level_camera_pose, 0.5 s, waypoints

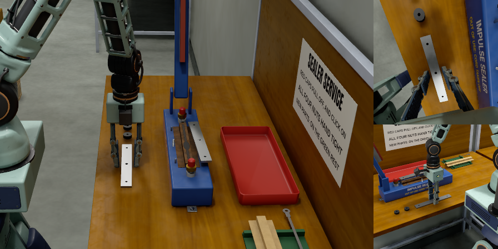R -129 783 1258, 0 100 0, 100 -1 9, 40. Base. Camera 806, 2 47 88, 100 -4 0
R468696565500600500600499509040 B500500500

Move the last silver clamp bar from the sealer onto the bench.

R468685565501600500600499509040
